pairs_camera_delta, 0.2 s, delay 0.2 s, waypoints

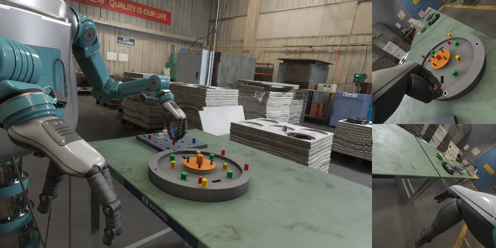R -148 126 323, -9 97 21, 94 15 -31, 96, tips 15 -12 123, 21 106 124, 4 106 125. L -46 50 917, -9 97 22, -85 -19 50, 3, tips 16 -37 124, 24 -55 125, 6 -57 125. Base. Camera 342, 9 -97 -21

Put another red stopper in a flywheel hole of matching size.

R: position x=+0 y=+0 z=+0 | L: position x=-2 y=+5 z=+0 grip=-3 thumb thumb_x=+1 thumb_y=-11 thumb_z=-3 index index_x=-2 index_y=+7 index_z=-3 middle middle_x=+0 middle_y=+7 middle_z=-3 | base forward=+0 left=+0 turn_left=+0.0
